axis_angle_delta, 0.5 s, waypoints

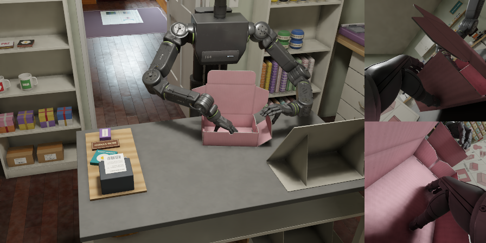R 517 -50 14, 1 2 -100, 19 98 2, 81, tips 13 -10 103, 17 89 104, 4 90 105, -10 90 102, -23 85 87. L 524 135 100, 24 -77 -59, -17 56 -81, 78, tips 12 7 104, 18 -83 105, 3 -84 105, -10 -84 103, -23 -84 88. Base. Camera 1923 -443 975, -85 12 -52, 13 99 1

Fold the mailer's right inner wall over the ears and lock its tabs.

right position: -0.1 0.0 -0.6; rotation: -0.88 0.29 0.37 1.2; thumb: 0.0 0.1 0.0; index: 0.0 0.0 0.0; middle: -0.2 0.0 0.1; little: 0.0 0.2 -0.2
left position: -0.8 -4.8 2.9; rotation: -0.85 -0.25 0.46 4.8; gripper: 7.4; thumb: 0.3 -0.5 0.1; index: 0.0 0.0 0.0; middle: 0.0 0.0 0.0; ring: 0.0 0.0 0.0; little: 0.0 0.0 0.0
base: 0.0 0.0 0.0
